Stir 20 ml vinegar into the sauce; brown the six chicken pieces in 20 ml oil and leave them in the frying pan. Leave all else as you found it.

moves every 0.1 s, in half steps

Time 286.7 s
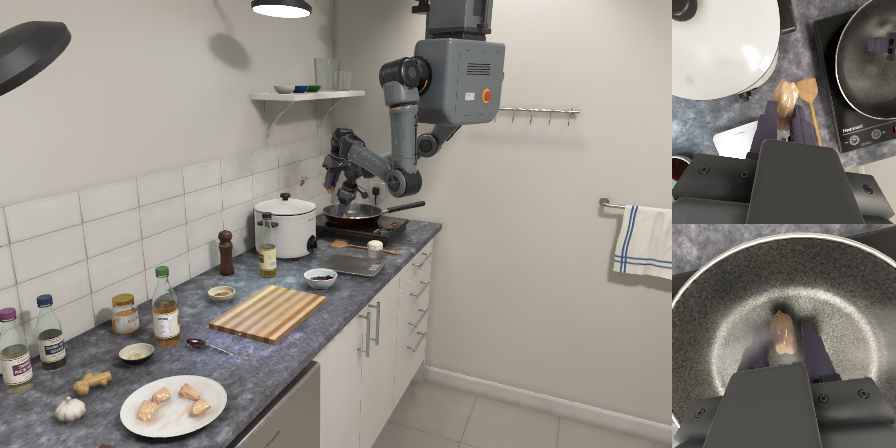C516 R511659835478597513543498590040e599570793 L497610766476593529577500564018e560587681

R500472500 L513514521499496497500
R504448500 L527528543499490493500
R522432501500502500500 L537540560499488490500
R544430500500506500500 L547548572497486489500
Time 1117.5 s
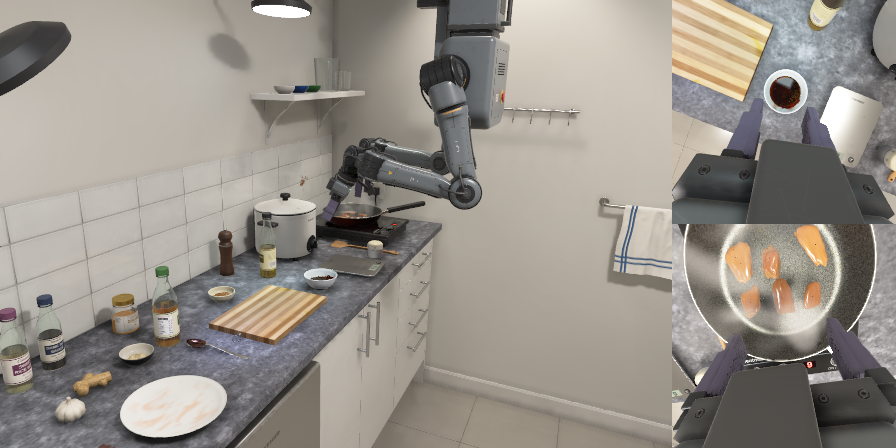C516 R533631825490599504543500590094e611584768 L497614667459591508520500598046e599584634

hold
hold
hold
hold
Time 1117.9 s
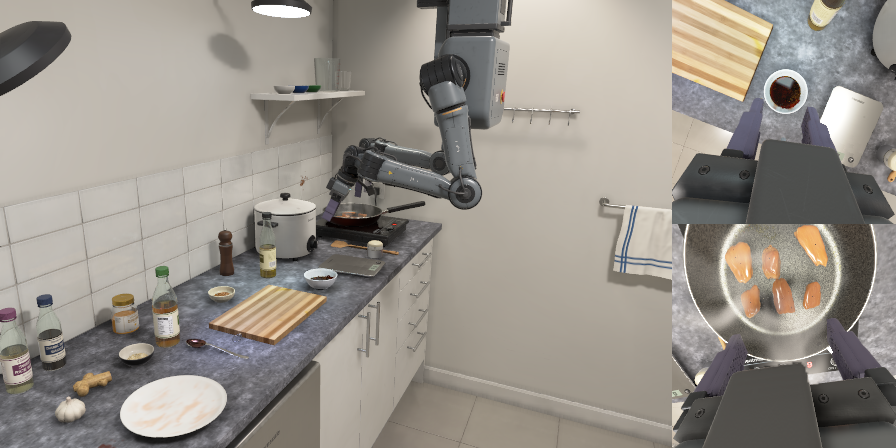C516 R533631825490599504543500590094e611584768 L497614667459591508520500598046e599584634

hold
hold
hold
hold
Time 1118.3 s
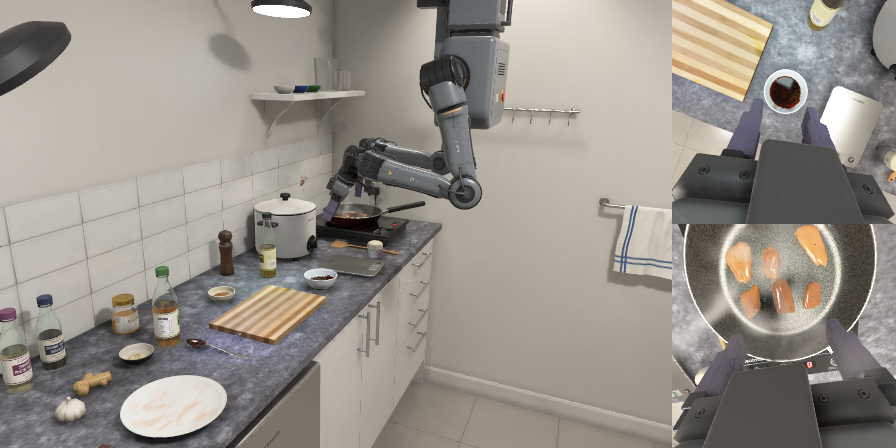C516 R533631825490599504543500590094e611584768 L497614667459591508520500598046e599584634

hold
hold
hold
hold
